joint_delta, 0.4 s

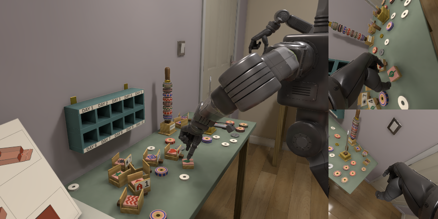R joints 110 76 -78 109 100 -80 7, 420 -322 405, 0 0 -100, 87 50 0, 35, tips 15 13 124, 15 81 126, 6 43 74, -10 40 66, -22 39 59. L joints 96 105 -136 132 32 -25 10, 281 371 65, 20 23 -95, -76 65 0, 35, tips 15 -12 124, 15 -81 125, 6 -44 74, -10 -40 66, -21 -39 60. Torso joints 307. Base. Camera -317 993 499, 73 -61 -29, -64 -77 -1

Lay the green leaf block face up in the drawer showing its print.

R500500500500500500500501t499500500i500500500m500501499r500500500l500500500 L516432396451260538740501t500500500i500500500m500500500r500500500l500500499 B500500500
